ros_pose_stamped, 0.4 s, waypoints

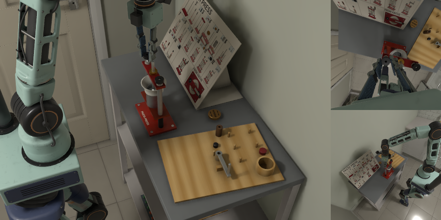R 405 209 252, 0 0 -100, 50 -86 0, 28. Base. Camera 82 -848 1089, 24 66 -71, 94 -35 -1
pose: {position: {x: 0.4051, y: 0.2094, z: 0.2516}, orientation: {x: 0.966, y: 0.260, z: 0.001, w: 0.001}}
gripper: {position: 0.0277}
base: {forward: 0.0000, left: 0.0000, turn_left: 0.000}

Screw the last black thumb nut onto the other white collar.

pose: {position: {x: 0.4046, y: 0.2091, z: 0.2417}, orientation: {x: 0.966, y: 0.260, z: 0.001, w: 0.001}}
gripper: {position: 0.0159}
base: {forward: -0.0001, left: 0.0000, turn_left: 0.000}
